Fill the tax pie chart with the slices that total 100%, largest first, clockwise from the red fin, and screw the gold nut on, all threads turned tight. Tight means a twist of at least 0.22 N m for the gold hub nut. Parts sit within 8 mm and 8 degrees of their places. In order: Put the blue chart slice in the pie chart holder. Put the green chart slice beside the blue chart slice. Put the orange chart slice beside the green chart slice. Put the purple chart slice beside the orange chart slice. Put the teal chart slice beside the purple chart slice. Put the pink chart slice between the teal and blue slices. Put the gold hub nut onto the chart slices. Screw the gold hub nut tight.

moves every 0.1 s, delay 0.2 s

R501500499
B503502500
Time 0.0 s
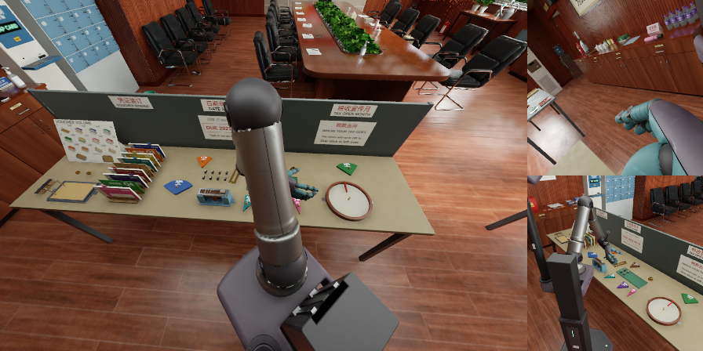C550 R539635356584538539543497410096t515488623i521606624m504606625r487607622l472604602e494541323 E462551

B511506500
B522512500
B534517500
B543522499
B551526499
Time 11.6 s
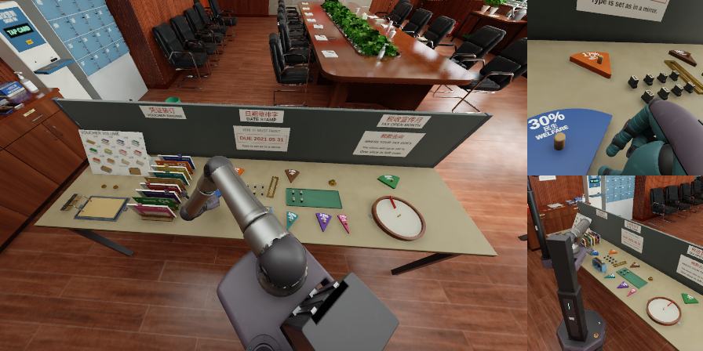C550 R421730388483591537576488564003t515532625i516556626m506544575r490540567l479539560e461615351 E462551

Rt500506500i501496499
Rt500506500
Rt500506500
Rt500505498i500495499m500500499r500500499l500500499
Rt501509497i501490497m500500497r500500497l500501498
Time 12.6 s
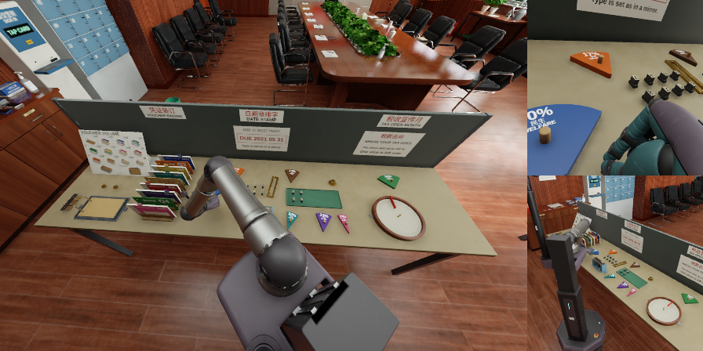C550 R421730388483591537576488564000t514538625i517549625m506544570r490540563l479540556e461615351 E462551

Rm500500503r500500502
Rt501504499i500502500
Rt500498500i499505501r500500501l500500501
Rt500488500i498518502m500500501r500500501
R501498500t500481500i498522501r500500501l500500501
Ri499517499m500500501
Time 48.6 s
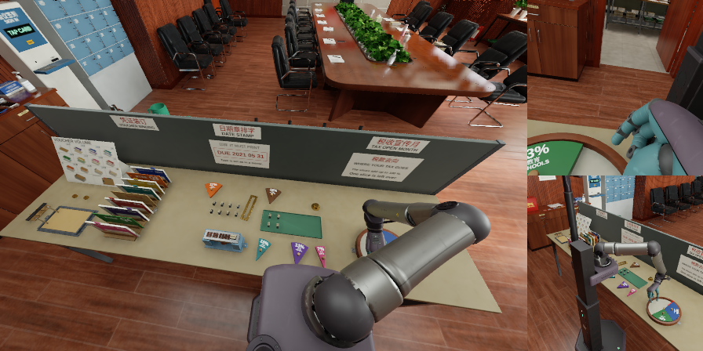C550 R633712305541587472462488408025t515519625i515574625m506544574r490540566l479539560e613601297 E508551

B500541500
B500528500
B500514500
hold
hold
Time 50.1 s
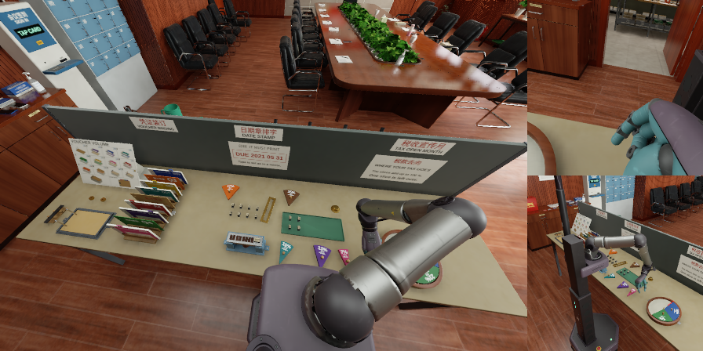C550 R626711309545587478477488403025t515519625i515574625m506544574r490540566l479539560e612597303 E508551

R437493532500461501500e465493540
R436494532500461501500
R436494532500461500500
R437495532500461500500
R437496532500460500500
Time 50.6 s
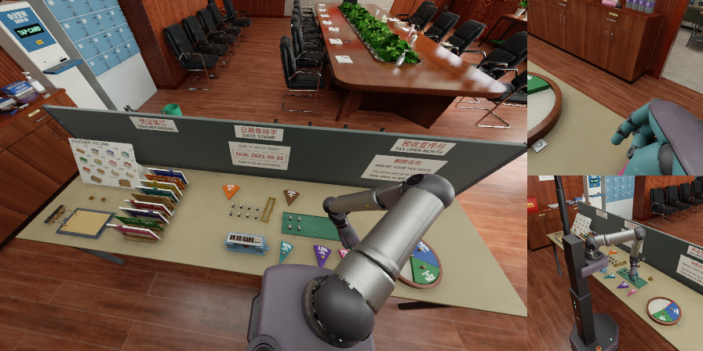C550 R602708323549587504529488405025t515519625i515574625m506544574r490540566l479539560e598594319 E508551

R437497532500460500500e452504534
R438497532500460501500
R438498532499461500500
R439499533499461500500
R439500533500461500500
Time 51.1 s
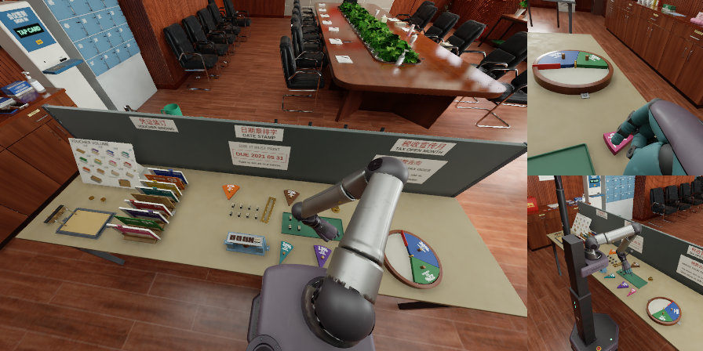C550 R576707337539587529575487436025t515519625i515574625m506544574r490540566l479539560e578594333 E508551

R439500533500460500500e456503516
R439500534500460501500e459501512
R440501534499460500500
R440501534500460500500
R440502534500460500500
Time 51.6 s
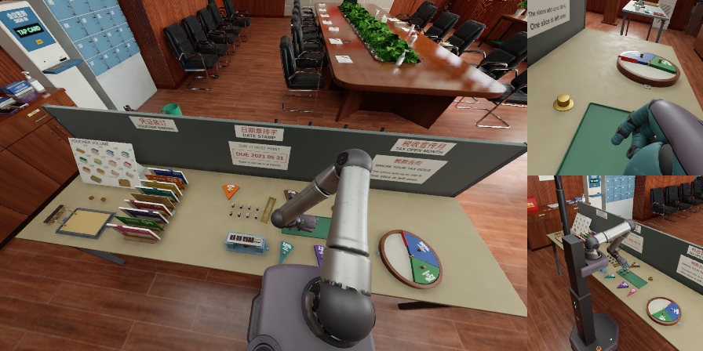C550 R550707352518588544598487486025t515519625i515574625m506544574r490540566l479539560e560595340 E508551

R440502535500460500500
R441502535500461500500
R441503536500461500500
R441504536500460500500e483496500
R440504537500460500500e488497500
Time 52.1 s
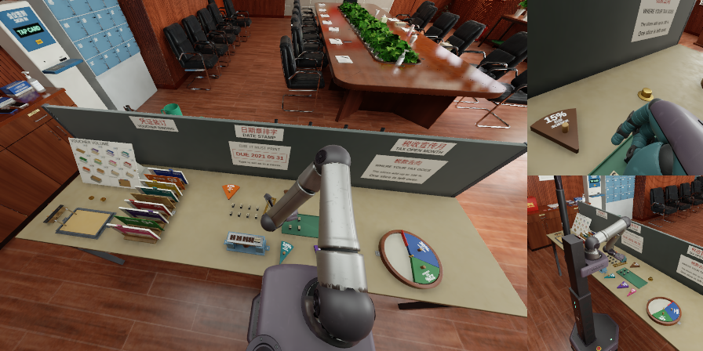C550 R524708367492588547590487540025t515519625i515574625m506544574r490540566l479539560e546593341 E508551

R441505537500460500500
R441505537500461500500
R441506537500461500500
R440506537500460500500
R440507538500460500500
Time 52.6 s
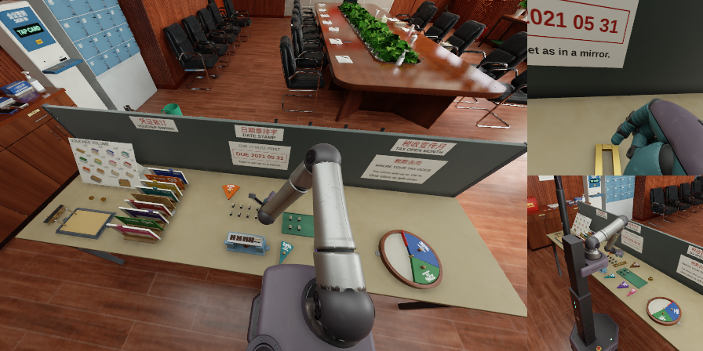C550 R498711382469588535555487583025t515519625i515574625m506544574r490540566l479539560e541593341 E508551

R440507538500460500500
R441508538500461500500
R441510538500461500500
R443510537500462500500
R449510534500466500500
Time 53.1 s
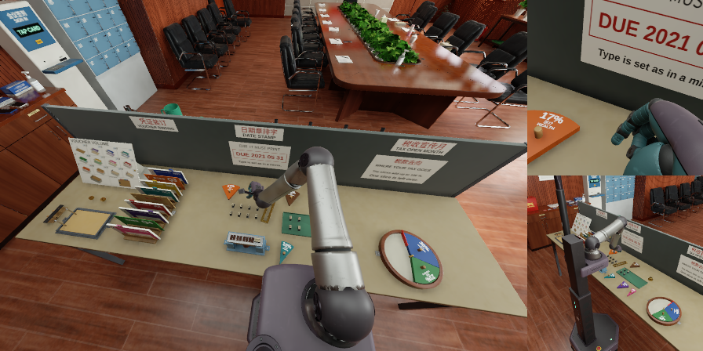C550 R472714397456589513502487599025t515519625i515574625m506544574r490540566l479539560e539600343 E508551

R459509530500471500500
R471507523501479500500
R483506517501486500500
R493503510
hold
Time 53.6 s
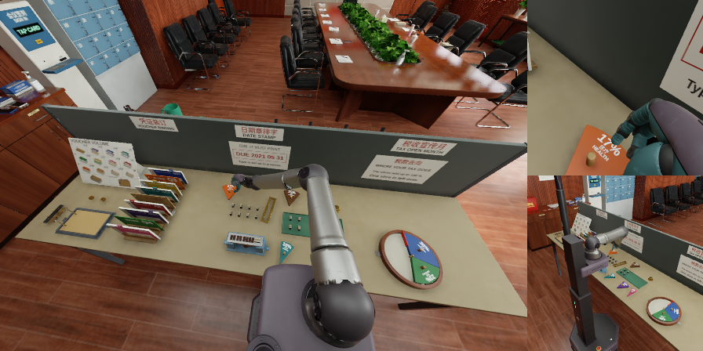C550 R452718407456589493459487590025t515519625i515574625m506544574r490540566l479539560e542624343 E508551

hold
hold
hold
hold
hold
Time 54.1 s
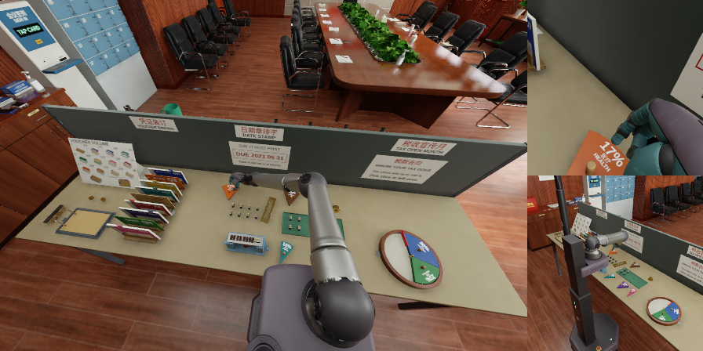C550 R451719410456589491456486589025t515519625i515574625m506544574r490540566l479539560e543627343 E508551

R502499499
hold
hold
R501498499
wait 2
R497505498t500505500i500495500
R494513498499500500500
R489521497t500505500i500495500
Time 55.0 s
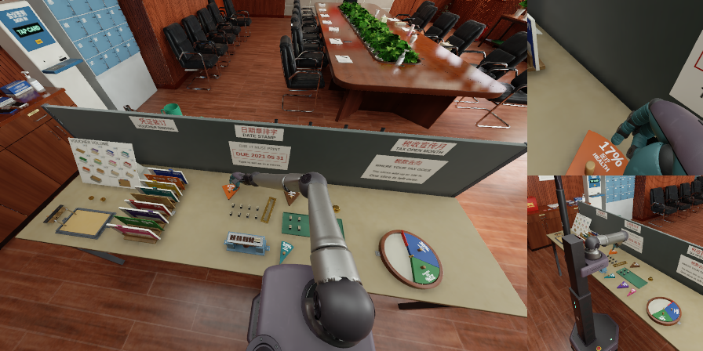C550 R451719410455589491456486589024t515520625i515574625m506544574r490540566l479539560e543628343 E508551

R487525496t500505500i500495500
R488523496500500501500i500495500
R491518496t500504500i500495500
Rt499505500i500495500
R499504498i500495500
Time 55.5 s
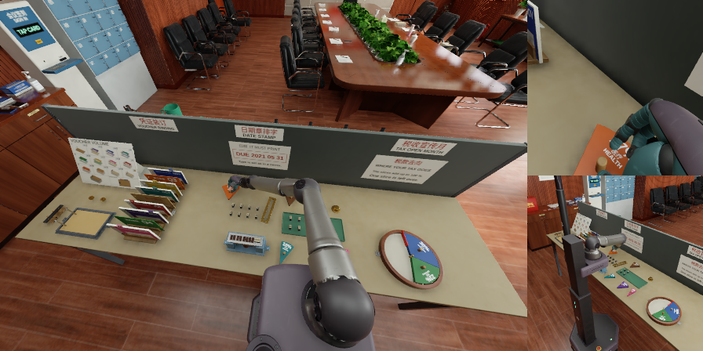C550 R446728409455589490456487589013t516527625i515566626m506544574r490540566l479539560e538638341 E508551

Rt499505500i500494500
Rt500505500i500494500
Rt500505500i501494500
Rt500502499i500497499
Rt501506498i501493498m500500499r500500499l500500499
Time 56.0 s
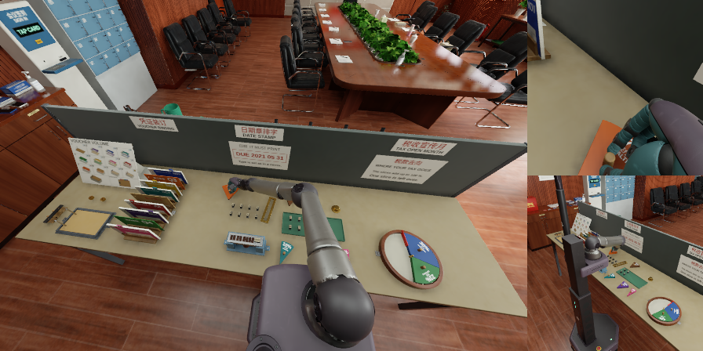C550 R445730408455589491456487589003t515533625i516559626m506544574r490540566l479539560e537639341 E508551

Rt501511496i502489496m500500497r500500497l500500497
Rt501514495i502487495
Rm500500497r500500497l501500497
Rt501514496i502487495m500500497r500500497l501501498
Rm500500497r500500497l501501498
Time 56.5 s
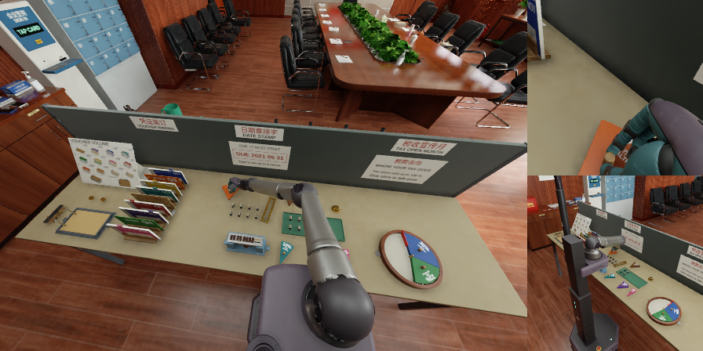C550 R445730408455589490456487589001t515535624i516557626m507544571r490540563l479539557e537639341 E508551

Rt502513496m500500497r500500497l500500498
hold
R501496499m500500497r500501497l500500498
R501493499
R502486499m500500497l500501498
R503478498500501500500m500500497r499501498
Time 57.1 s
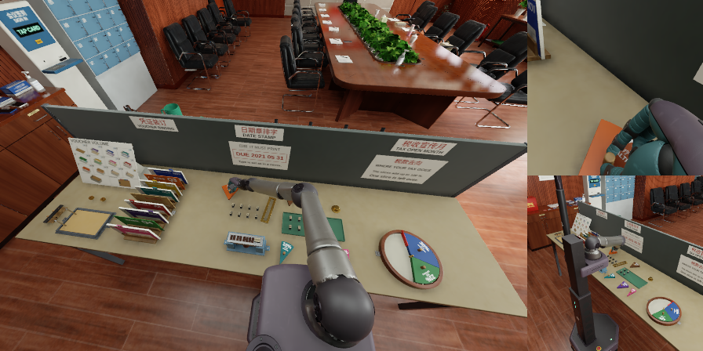C550 R445730408455589490456487589001t515535624i516557625m507544566r491541558l479540553e538639341 E508551

R508471494500504500500
R517466490500509500500
R529466484500514500500m500501499r500502499l500501499
R543469478500521500500
R553473474500526499500e490421495
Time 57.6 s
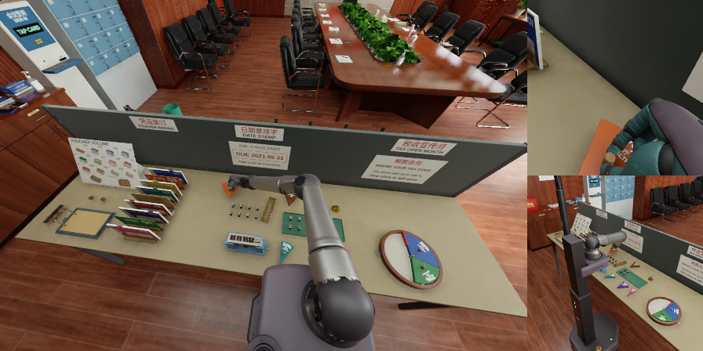C550 R448720407454589493461487591001t515535624i516557625m507544563r490542556l478541551e539620344 E508551

R561477470500530499500e490431491
R565480469501532499500
R566483467501532499500
R565484467500533499500
R564485466500533499500
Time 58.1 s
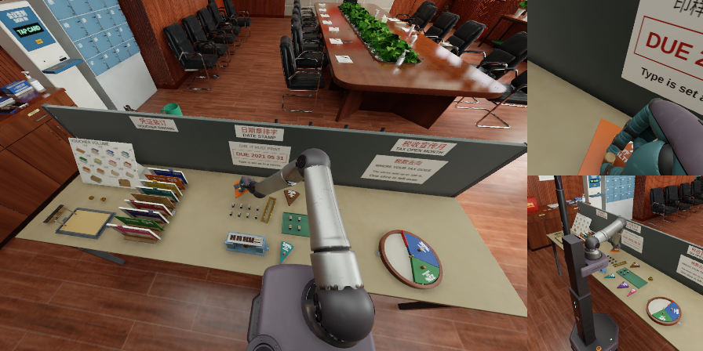C550 R470710397455588511497486599002t515535624i516557625m507545562r490543556l478542551e537592341 E508551

R563486466500533499500
R563488465500533499500
R563489466500533499500
R562490466500533499500
R562490467500533499500
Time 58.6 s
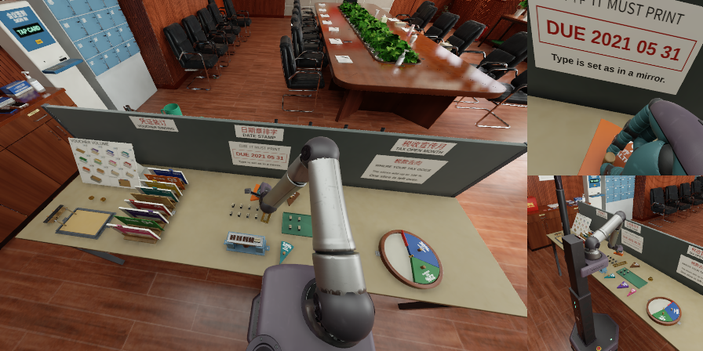C550 R496704385465589530542486590002t515535624i516557625m507545562r490543556l478542551e538582338 E508551

R562491466500533499500
R562492467500533499500
R561493467500533499500
R561493467500534499500e519498498
R561494467500534500500
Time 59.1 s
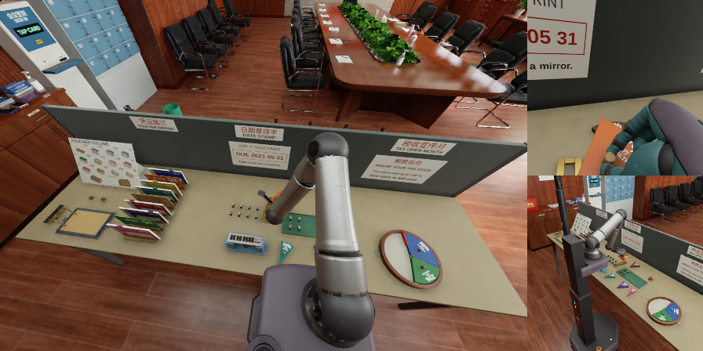C550 R523700372483589543578485561002t515535624i516557625m507545562r490543556l478542551e543578336 E508551

R561495468500534500500
R562496468499533500500
R562497469499533499500
R562498469499533500500
R562498469500534500500
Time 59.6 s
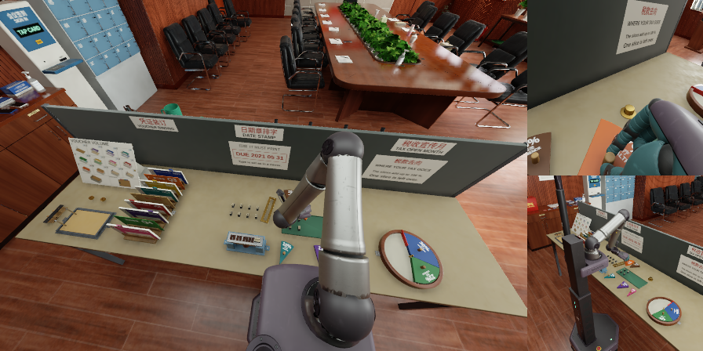C550 R549698360505589546597485519002t515535624i516557625m507545562r490543556l478542551e553576334 E508551

R562499469500534500500e535499491
R562499469500534499500e536499490
R563500470500533499500e538499488
R563501470499533499500e537499486
R563502470499533500500e538499483
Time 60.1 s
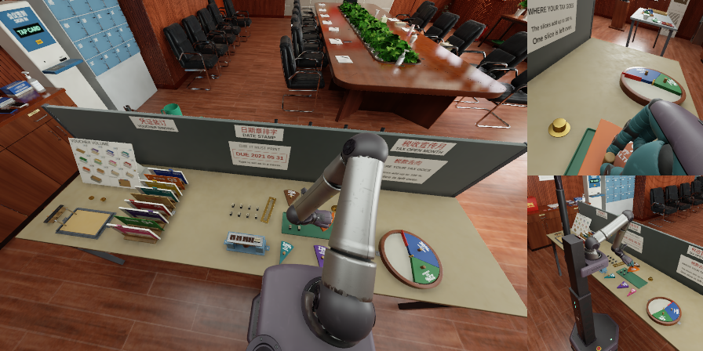C550 R575698347526589538595484472002t515535624i516557625m507545562r490543556l478542551e566576331 E508551

R563502470499533500500e539500481
R563502470500533500500
R564503470500533500500
R563505471500533500500
R564505471499533500500
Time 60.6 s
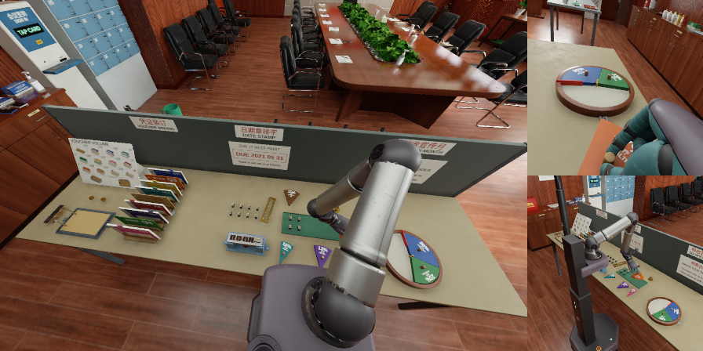C550 R601699335540589521572484432002t515535624i516557625m507545562r490543556l478542551e582576323 E508551

R564506471499533500500
R564507471499533500500
R564508471500533500500
R564509471500533500500
R564510471500533500500
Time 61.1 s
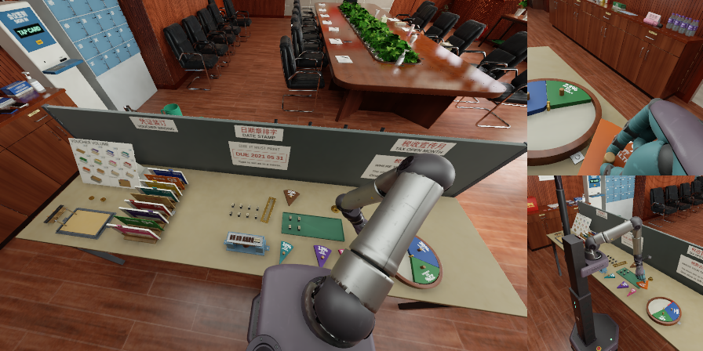C550 R628701322545589500533483407002t515535624i516557625m507545562r490543556l478542551e597581314 E508551

R563512471500533500500
R562514471500532500500
R558514473500529500500
R552513476500526500500
R541511481500521499500
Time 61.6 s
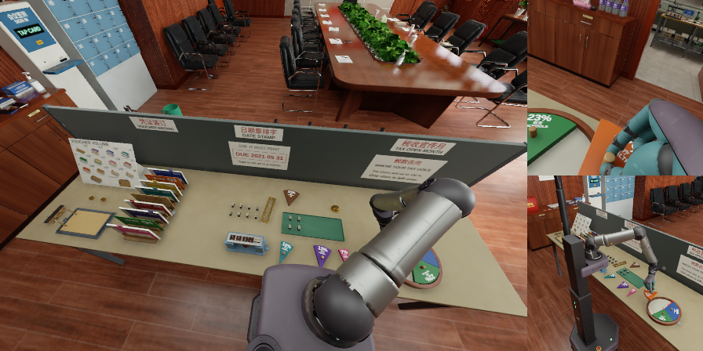C550 R654707310540589479487483402002t515535624i516557625m507545562r490543556l478542551e611596305 E508551

R530508486500515499500
R518505491500509499500
hold
R503500498
hold
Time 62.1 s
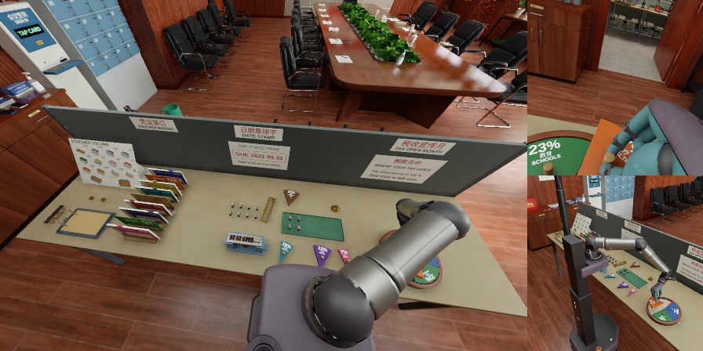C550 R668711303534589469463482409002t515535624i516557625m507545562r490543556l478542551e615609301 E508551

hold
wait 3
R498499499
R497499499
hold
hold
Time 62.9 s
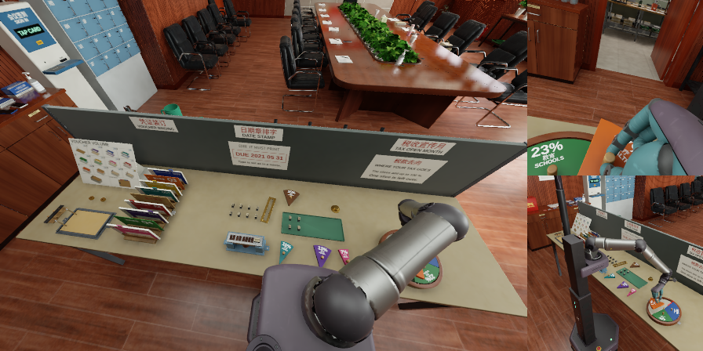C550 R668711303534589469463483409002t515535624i516557625m507545562r490543556l478542551e615609301 E508551

hold
R499505500500501502500
R500512499500501505500
R501521499499500507500
R501526499499500508500
R501525499500499507500
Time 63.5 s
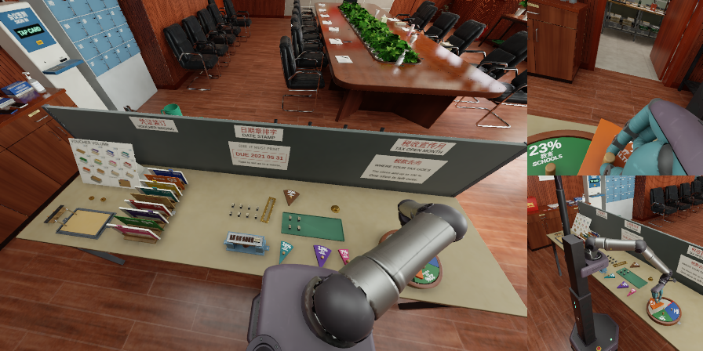C550 R668713303531590469463481409002t515535624i516557625m507545562r490543556l478542551e616613301 E508551

R500521499
R501514499
R502509499
R501506499502500498500
R500505498504500495500
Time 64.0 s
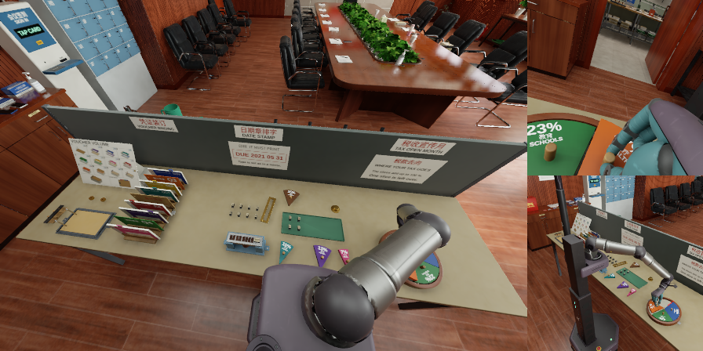C550 R668723303524592469465478409002t515535624i516557625m507545562r490543556l478542551e615624301 E508551

R498506497505500494500
R496505496506500493500
R496504496505500494500
R495503497504500495500
hold
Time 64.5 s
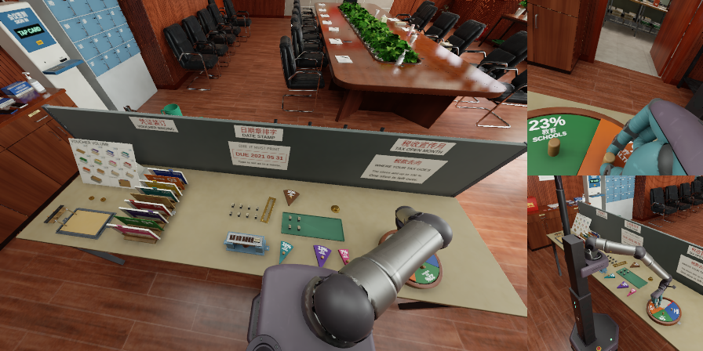C550 R669725303530592474464486408002t515535624i516557625m507545562r490543556l478542551e616620300 E508551

hold
hold
hold
Rt501507498i501493498
Rt499500500i500499500
R499498499t500498500i500502500
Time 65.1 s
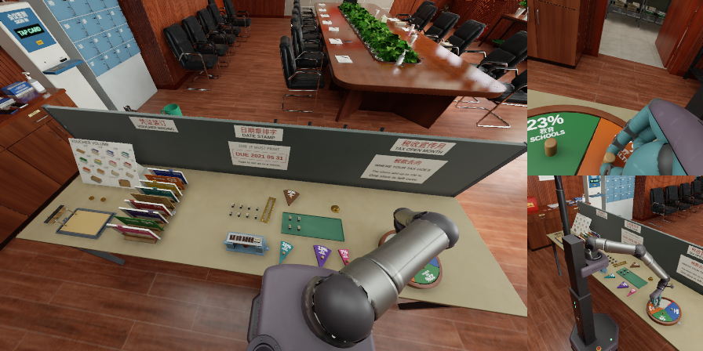C550 R668726302533591476463489408003t515534624i516558626m507545562r490543556l478542551e616619300 E508551

Rt500496500i499504500
R499498499t500490499i499511499m500500502r500499502l500499501
Rt500486500i499516500m500497504r500496504l501498505
Rt501490500i500512500m500500505r500499505l500499504
Rm500498507r500499503l501498504
Rt500499500i500501500m499500506r500501504l500499504
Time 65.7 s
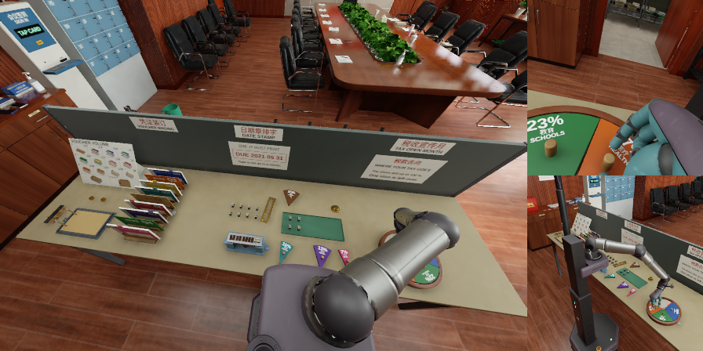C550 R668726302533591476463489408023t515521624i515573626m507543566r490541560l478540554e617618299 E508551

Rm499500506l501499504
R500496499r500501503
R499492499r500500502
R497484499l500500501
R492475500500499500500r500499501
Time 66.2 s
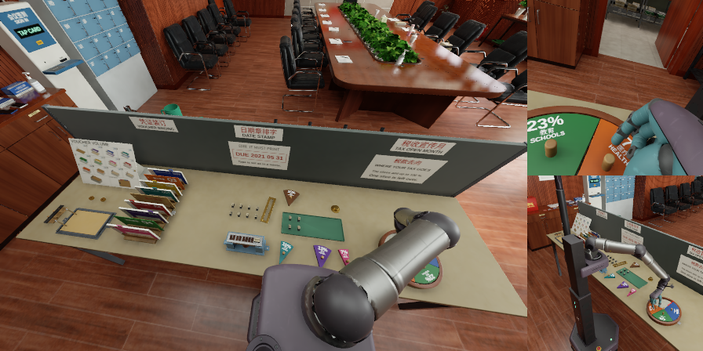C550 R668725302533591476463489408025t515519624i515575626m506543574r490542564l479539559e617618299 E508551

R482470500500496500500r500499501
R469468501500492500500
R455471501500488501500
R442476501500484501500
R435481501500482501500
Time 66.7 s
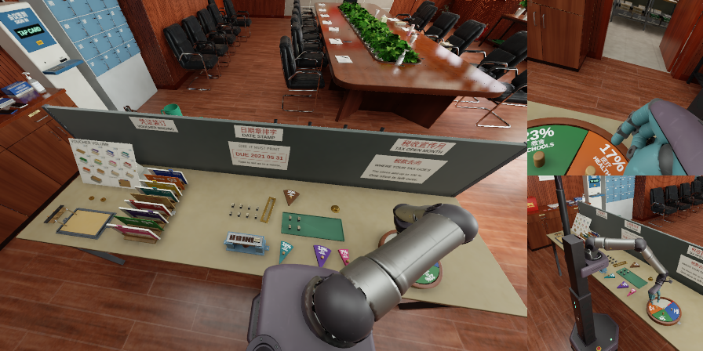C550 R660714303535591479470489405025t515519624i515575626m506543574r490540566l479539560e615601299 E508551

R430486501500481501500
R429490501500481501500
R428493501500480501500
R428495502500480501500
R428497502500480501500
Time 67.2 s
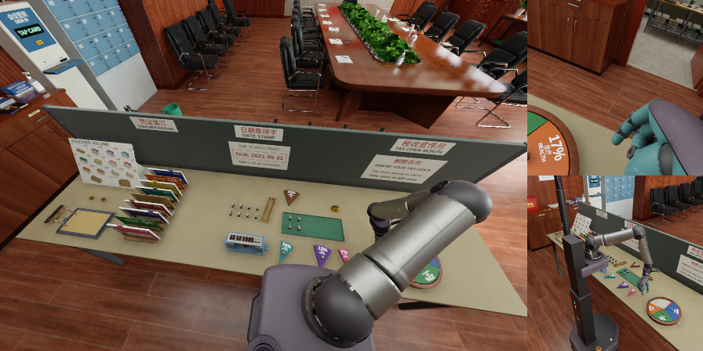C550 R633709304539592489497489401025t515519624i515575626m506543574r490540566l479539560e607585305 E508551

R429500502500481501500
R429503501499481501500
R429506501499481501500
R430508501499480501500
R431511501500480500500
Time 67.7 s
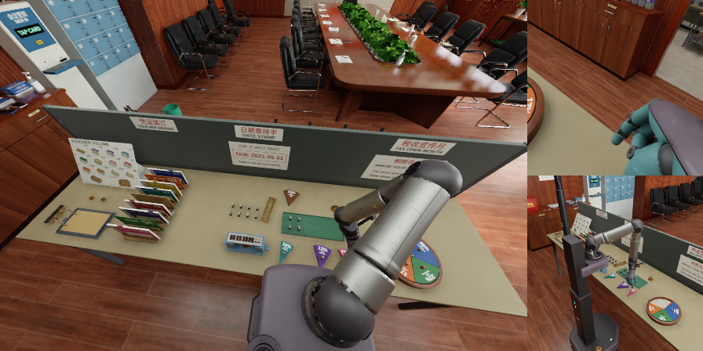C550 R604709306539592500525489404025t515519624i515575626m506543574r490540566l479539560e594582318 E508551

R431513502500480500500e458526539
R434516501500481500500
R439517501500483501500
R449517500499486501500
R462514501500489501500
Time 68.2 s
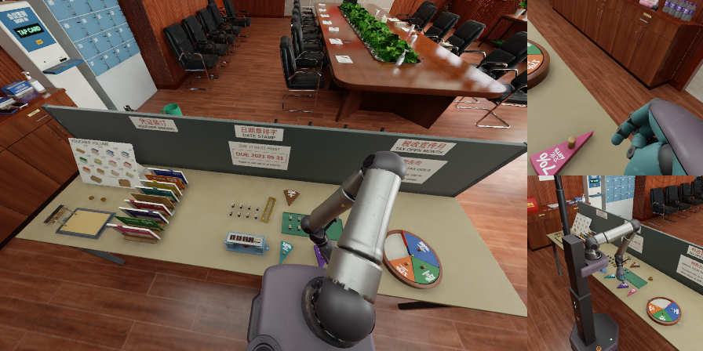C550 R577714307538592510550489414025t515519624i515575626m506543574r490540566l479539560e577592333 E508551

R476510500
hold
R496502499500499500500
hold
hold
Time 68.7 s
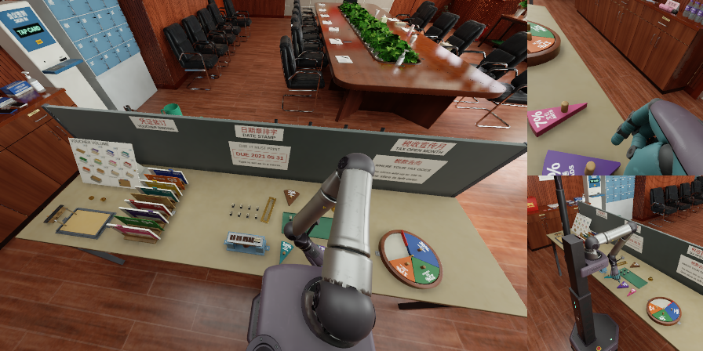C550 R566718308536592514558489419025t515519624i515575626m506543574r490540566l479539560e568599339 E508551

hold
hold
hold
R502500499
hold
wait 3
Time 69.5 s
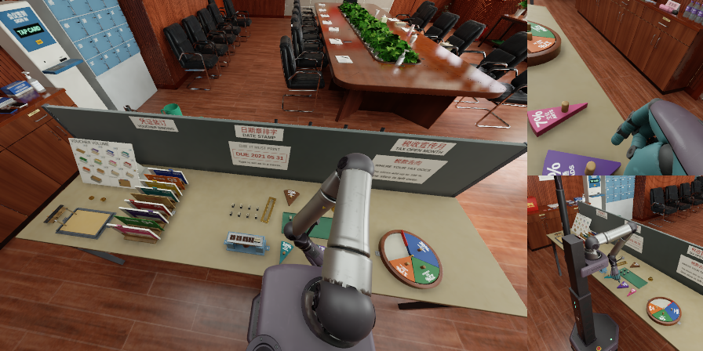C550 R567719308536592513558489420025t515519624i515575626m506543574r490540566l479539560e568599339 E508551

R503507500t500505500i500494500
R506514501
R509523502500499501500t500505500i500494500
R511527503t500504500i500494500
R510525503t500504500i500494500
R508519502t500504500i500494500
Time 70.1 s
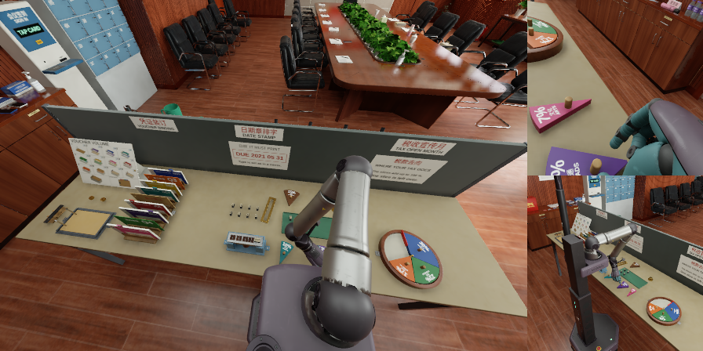C550 R569725309536592513559489420016t515525624i515568626m506543574r490540566l479539560e568604339 E508551

R505511501t500504500i500493500
Rt500504500i501493500
Rt500504500i501493500
Rt500504500i501493500
Rt500505500i501493499
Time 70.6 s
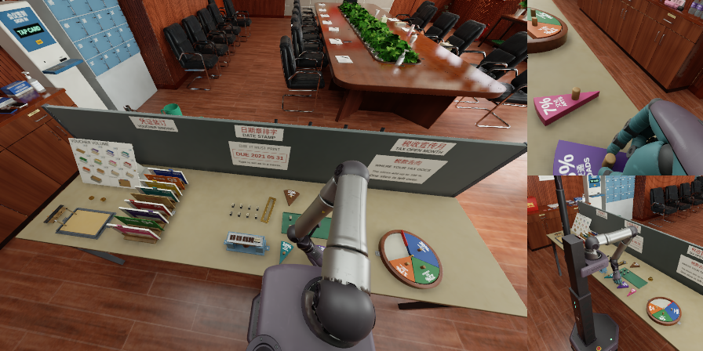C550 R571730309536592514559489420005t515531624i516558626m506544574r490540566l479539560e569608339 E508551

Rt500504499i501494498
Rt500509497i501491496m500500498r500500498l500501498
Rt501514495i502487494m500500497r500500497l501500497
Rl501501497
Ri502485495m500500497r500500497l501501497
